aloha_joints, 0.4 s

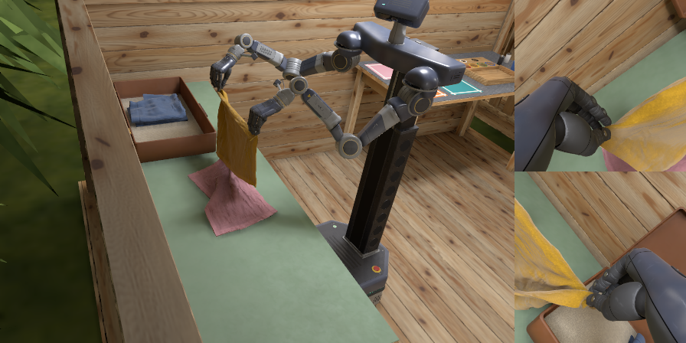R joints 65 65 -47 71 76 -73 -33, 584 -440 317, 23 8 -97, 90 35 25, 0, tips 21 42 125, 23 55 127, 5 40 122, -13 47 122, -27 49 109. L joints -15 55 -28 78 -4 -85 34, 617 -57 317, 24 -3 -97, -97 9 -24, 0, tips 13 -38 124, 21 -52 126, 3 -52 127, -12 -47 122, -28 -49 109. Torso joints 664. Base. Camera 1385 1213 1165, -44 -69 -58, -87 48 9
[-0.259, 0.966, -0.485, 1.361, -0.075, -1.487, 0.597, 0.00, 0.013, -0.038, 0.124, 0.021, -0.052, 0.126, 0.003, -0.052, 0.127, -0.012, -0.047, 0.122, -0.028, -0.049, 0.109, 1.141, 1.136, -0.823, 1.248, 1.324, -1.276, -0.572, 0.00, 0.021, 0.042, 0.125, 0.023, 0.055, 0.127, 0.005, 0.040, 0.122, -0.013, 0.047, 0.122, -0.027, 0.049, 0.109, 0.664, 0.000, 0.000, 0.000]

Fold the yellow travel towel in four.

[-0.163, 0.896, -0.462, 1.472, -0.059, -1.533, 0.527, 0.00, 0.022, -0.082, 0.097, 0.019, -0.028, 0.112, 0.005, -0.035, 0.118, -0.012, -0.046, 0.122, -0.028, -0.050, 0.109, 1.095, 1.112, -0.868, 1.325, 1.299, -1.273, -0.509, 0.00, 0.022, 0.086, 0.095, 0.017, 0.022, 0.110, 0.006, 0.034, 0.117, -0.013, 0.048, 0.122, -0.027, 0.050, 0.109, 0.665, 0.000, 0.000, 0.000]
